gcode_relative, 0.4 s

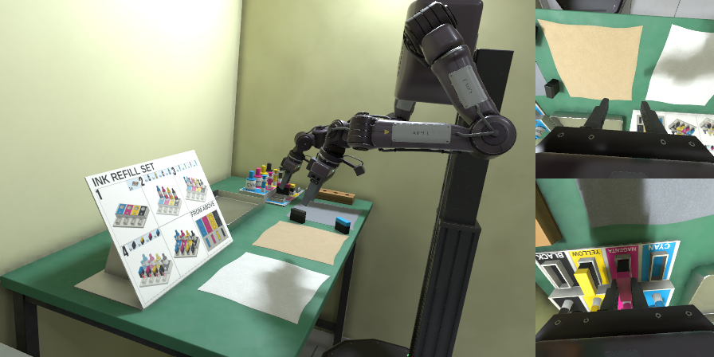R 529 -241 59, 31 -1 -95, 5 100 1, 19. L 319 252 171, 34 -3 -94, 8 100 0, 55. Base. Camera 106 1344 499, 29 -93 -25, -94 -32 9

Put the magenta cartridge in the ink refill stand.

T1 G91 G1 X0.5 Y-0.2 Z-9.6 A0.0 B0.0 C0.0 S13.6
